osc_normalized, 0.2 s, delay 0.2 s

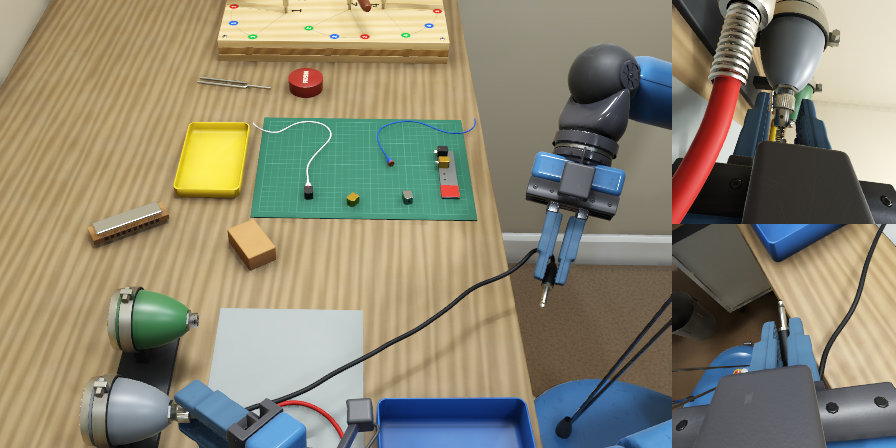R 333 -3 83, 30 70 -64, 92 -40 0, 11. L 707 150 73, 73 -67 -13, -1 -20 98, 27. Base. Camera 593 554 709, -3 -71 -70, -100 4 0

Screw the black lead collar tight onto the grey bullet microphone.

[0.000, 0.000, 0.000, 0.000, 0.000, 0.000, 1.00, 0.003, -0.001, 0.000, 0.000, 0.000, 0.000, 0.83, 0.000, 0.000, 0.000]
